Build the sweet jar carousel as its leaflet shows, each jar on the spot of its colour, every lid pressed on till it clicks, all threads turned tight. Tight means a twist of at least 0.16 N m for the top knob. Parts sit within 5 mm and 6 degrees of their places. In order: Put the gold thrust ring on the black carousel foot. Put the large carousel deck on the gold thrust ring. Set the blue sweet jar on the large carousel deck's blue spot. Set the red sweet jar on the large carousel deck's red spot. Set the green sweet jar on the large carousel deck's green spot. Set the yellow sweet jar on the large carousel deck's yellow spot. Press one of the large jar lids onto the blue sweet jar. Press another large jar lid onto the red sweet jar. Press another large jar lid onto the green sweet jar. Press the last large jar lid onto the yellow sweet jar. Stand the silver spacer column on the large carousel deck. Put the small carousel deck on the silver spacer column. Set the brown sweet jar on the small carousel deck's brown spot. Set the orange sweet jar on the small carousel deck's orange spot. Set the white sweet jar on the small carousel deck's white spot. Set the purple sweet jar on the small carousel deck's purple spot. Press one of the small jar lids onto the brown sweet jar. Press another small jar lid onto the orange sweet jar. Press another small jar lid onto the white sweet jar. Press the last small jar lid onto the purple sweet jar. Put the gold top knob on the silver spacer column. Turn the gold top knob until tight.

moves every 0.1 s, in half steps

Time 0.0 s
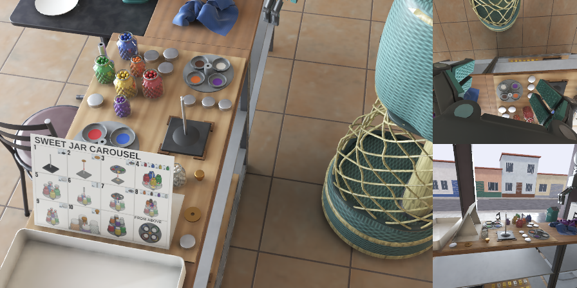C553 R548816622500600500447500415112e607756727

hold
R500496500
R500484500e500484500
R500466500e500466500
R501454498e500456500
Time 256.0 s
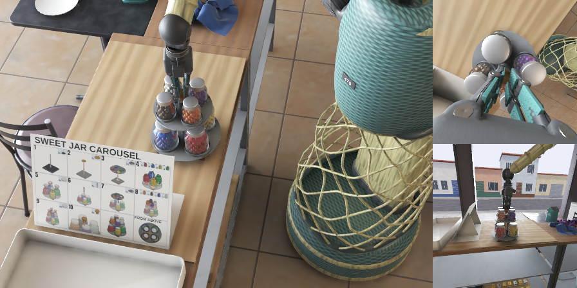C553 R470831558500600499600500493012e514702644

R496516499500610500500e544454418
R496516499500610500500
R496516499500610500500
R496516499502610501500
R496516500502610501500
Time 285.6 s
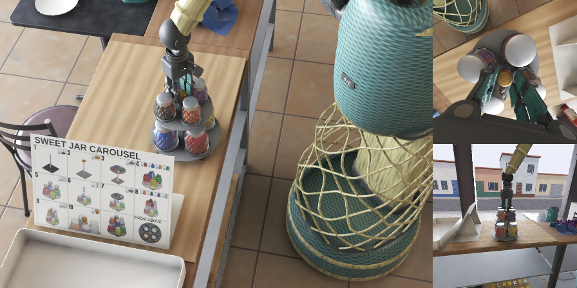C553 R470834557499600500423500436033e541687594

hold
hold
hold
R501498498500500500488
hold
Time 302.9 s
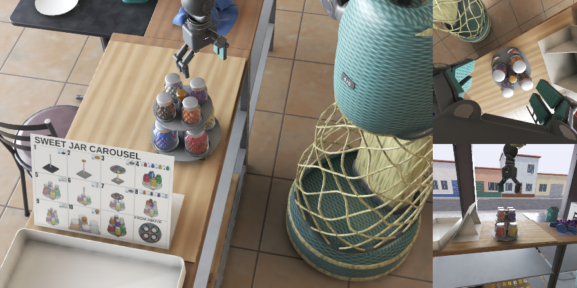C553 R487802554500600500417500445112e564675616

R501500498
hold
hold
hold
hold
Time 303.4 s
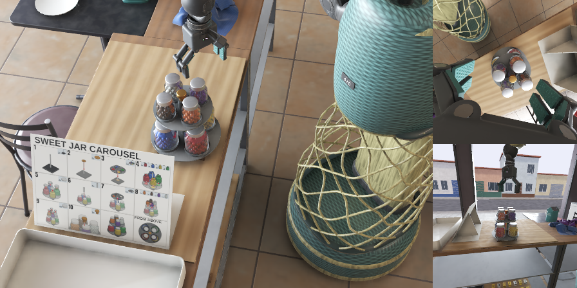C553 R487802554500600500417500445112e564675616

hold
hold
hold
hold
hold
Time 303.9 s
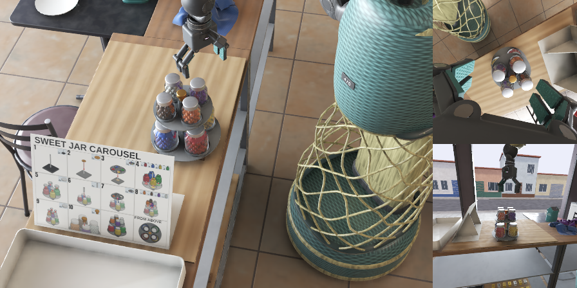C553 R487802554500600500417500445112e564675616

done
